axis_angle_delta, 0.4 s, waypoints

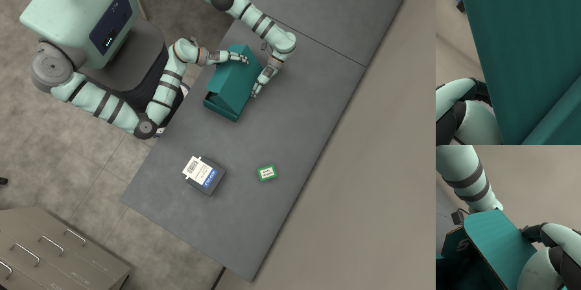R 470 146 953, 51 25 -82, 74 35 57, 81, tips 10 -24 96, 19 102 98, 4 104 103. L 595 150 843, 2 -34 -94, 7 94 -34, 70, tips 13 2 104, 18 -80 105, 3 -80 105. Base. Camera 655 -284 1888, -8 14 -99, 87 49 0

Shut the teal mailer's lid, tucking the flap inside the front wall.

right position: 0.3 -0.1 -0.2; rotation: 0.44 0.89 -0.16 0.2; thumb: 0.0 0.1 0.1; index: -0.2 -1.1 0.6; middle: 0.0 -0.1 -0.1
left position: 0.0 0.0 0.0; rotation: 0.41 -0.89 0.20 0.4; gripper: 7.0; thumb: 0.0 0.0 0.0; index: 0.1 -0.2 0.0; middle: 0.0 0.1 0.0
base: 0.0 0.0 0.0
